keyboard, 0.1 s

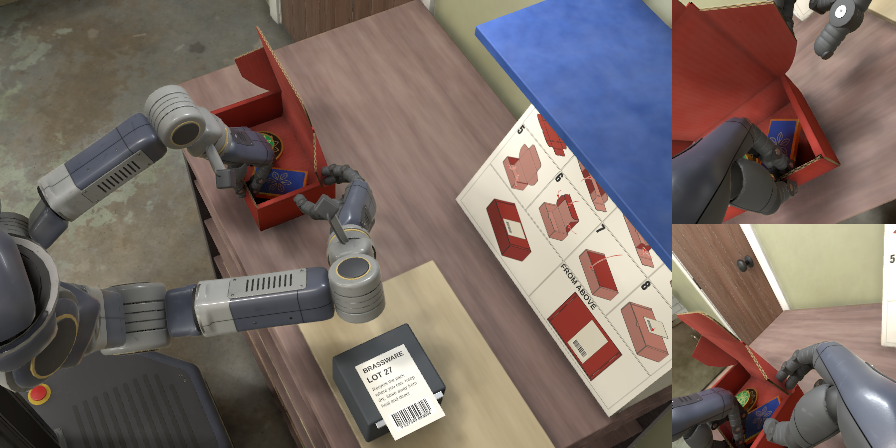R -30 986 696, -63 47 61, 70 0 72, 43, tips 15 18 125, 23 77 126, 6 76 126, -10 40 66, -22 39 60. L -141 1074 756, -12 99 -5, -85 -13 -50, 0, tips 14 -36 124, 24 -46 124, 6 -48 123, -10 -43 55, -22 -41 51. Base. Camera 1878, 0 84 54, 100 0 0

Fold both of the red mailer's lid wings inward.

R> a5 w2 q2 x1
